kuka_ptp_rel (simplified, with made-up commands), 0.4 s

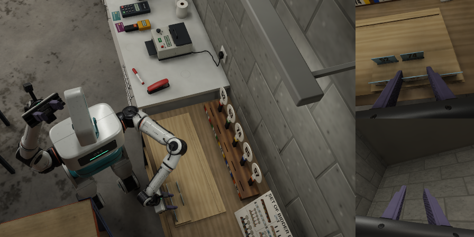R joints 162 6 -63 36 41 -41 -140, 314 -107 1121, 63 13 77, 21 -98 0, 42. L joints 103 21 -122 99 80 -93 -28, 480 235 52, 15 57 -81, 97 -26 0, 59. Torso joints 344. Base. Camera 932 -120 2058, -38 29 -88, 54 84 4

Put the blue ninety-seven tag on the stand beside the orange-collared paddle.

R: PTP_REL {A1 -0.07, A2 0.08, A3 -0.04, A4 0.28, A5 -0.13, A6 -0.11, A7 0.20}
L: PTP_REL {A1 6.46, A2 5.18, A3 0.46, A4 1.90, A5 2.41, A6 -1.71, A7 -5.96}
L: GRIP(49.2)
